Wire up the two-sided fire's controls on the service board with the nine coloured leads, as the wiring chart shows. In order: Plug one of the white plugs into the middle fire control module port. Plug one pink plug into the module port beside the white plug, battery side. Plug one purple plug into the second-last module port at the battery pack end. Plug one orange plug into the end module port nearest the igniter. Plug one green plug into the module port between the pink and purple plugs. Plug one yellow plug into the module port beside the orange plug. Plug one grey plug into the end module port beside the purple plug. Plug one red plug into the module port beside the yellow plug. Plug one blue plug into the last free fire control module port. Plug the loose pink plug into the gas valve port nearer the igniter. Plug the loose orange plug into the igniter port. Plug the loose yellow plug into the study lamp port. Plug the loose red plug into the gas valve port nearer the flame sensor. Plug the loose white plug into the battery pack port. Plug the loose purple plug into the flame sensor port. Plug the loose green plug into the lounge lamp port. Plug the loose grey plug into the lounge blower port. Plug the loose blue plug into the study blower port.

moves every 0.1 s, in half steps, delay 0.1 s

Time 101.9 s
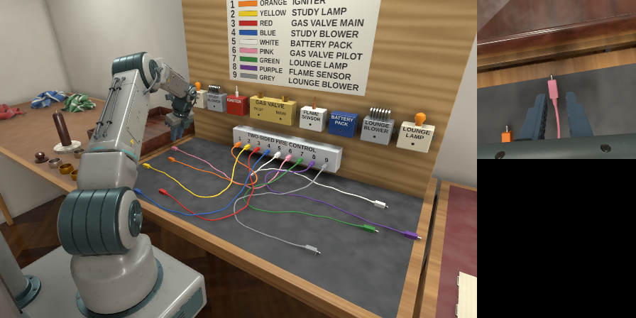C528 R426625531468591525561500579022e435542434

hold
hold
R500500500
R498512499
R496532498
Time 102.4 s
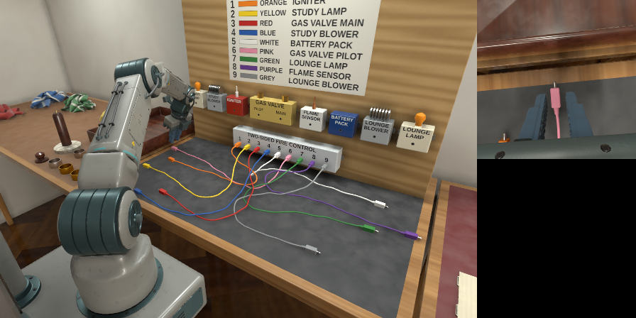C528 R425627531467592524559500581022e434544435

R496546498
R500542500
R501528498
R501518498
R500512500
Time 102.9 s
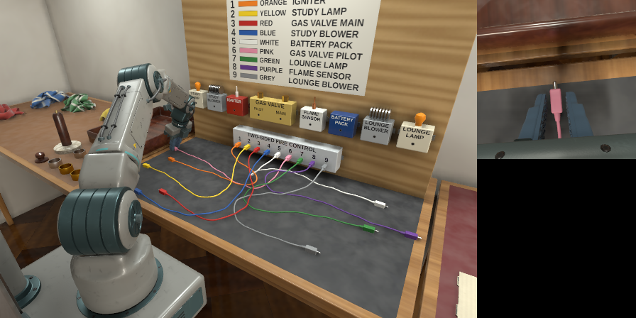C528 R424636531467592524559500581022e435547437

hold
R502504501
hold
R500504500500500500478
hold
hold
